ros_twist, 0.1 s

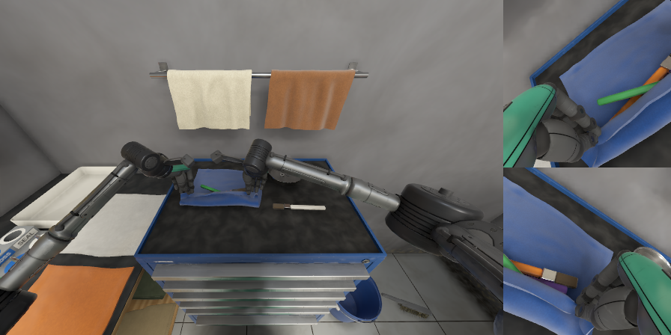R 516 10 161, -7 9 -99, 99 -8 -7, 0, tips 14 39 126, 19 50 125, 4 50 125, -12 47 122, -28 49 110. L 511 218 159, -9 -8 -99, -99 10 8, 0, tips 16 -44 124, 24 -50 125, 4 -52 125, -12 -46 122, -27 -49 109. Base. Head 0 36. Camera 100 0 578, 79 0 -61, 0 -100 0

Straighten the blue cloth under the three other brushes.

right_twist: {linear: {x: 0.000, y: 0.000, z: 0.000}, angular: {x: 0.00, y: 0.00, z: 0.00}}
right_gripper: {position: 0.000}
right_thumb: {thumb_x: 0.000, thumb_y: 0.000, thumb_z: 0.000}
right_index: {index_x: 0.000, index_y: 0.000, index_z: 0.000}
right_middle: {middle_x: 0.000, middle_y: 0.000, middle_z: 0.000}
right_ring: {ring_x: 0.000, ring_y: 0.000, ring_z: 0.000}
right_little: {little_x: 0.000, little_y: 0.000, little_z: 0.000}
left_twist: {linear: {x: 0.003, y: -0.002, z: 0.007}, angular: {x: 0.00, y: -0.05, z: 0.00}}
left_gripper: {position: 0.001}
left_thumb: {thumb_x: 0.000, thumb_y: 0.000, thumb_z: 0.000}
left_index: {index_x: 0.000, index_y: 0.000, index_z: 0.000}
left_middle: {middle_x: 0.000, middle_y: 0.000, middle_z: 0.000}
left_ring: {ring_x: 0.000, ring_y: 0.000, ring_z: 0.000}
left_little: {little_x: 0.000, little_y: 0.000, little_z: 0.000}
cmd_vel: {linear: {x: 0.000, y: 0.000}, angular: {z: 0.00}}
head: {pan: 0.00, tilt: 0.00}
